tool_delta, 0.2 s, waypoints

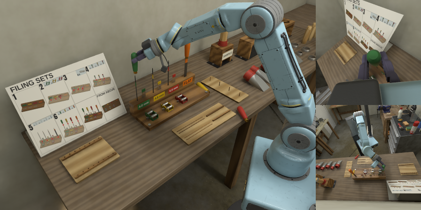R -98 518 923, -87 50 -3, -4 -1 100, 25. Camera 819, -1 63 77, 100 1 0

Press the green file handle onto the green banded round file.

R496498505501500501475
